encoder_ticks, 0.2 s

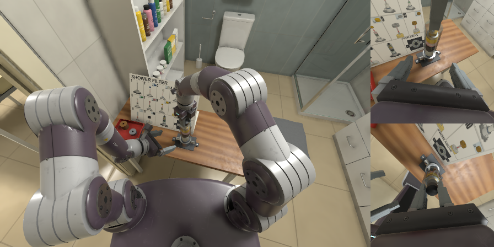R joints -27 15 39 79 0 48 161, 427 -1 219, 0 0 -100, 72 -70 0, 29. L joints 12 -9 62 125 117 52 1, 337 89 194, 51 -61 -61, -77 -64 0, 94. Torso joints 735. Base. Head 0 56. Camera 13 0 818, 56 0 -83, 0 -100 0
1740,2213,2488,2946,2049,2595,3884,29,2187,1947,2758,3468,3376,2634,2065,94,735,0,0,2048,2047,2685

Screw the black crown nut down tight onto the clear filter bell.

1738,2208,2489,2949,2046,2590,3901,0,2188,1947,2759,3468,3375,2635,2063,94,735,0,0,2048,2048,2684
